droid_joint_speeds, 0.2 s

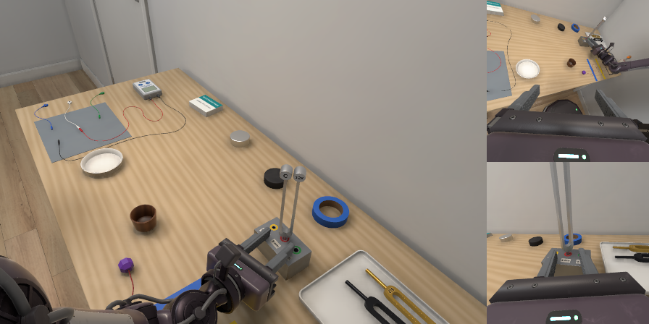R joints -29 27 -16 63 56 18 -120, 311 -520 61, 85 -51 -14, -52 -86 0, 42. L joints 24 52 -44 113 -59 4 -115, 377 51 251, -2 -77 -64, -86 -31 40, 110. Torso joints 892. Camera -91 -526 569, 77 13 -63, 18 -98 1

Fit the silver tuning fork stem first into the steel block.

[-0.61, 0.14, -0.08, 0.71, 0.10, -0.31, -0.13, 0.62, 0.00, 0.00, 0.00, -0.01, 0.00, 0.00, 0.00, 0.00, 0.000]
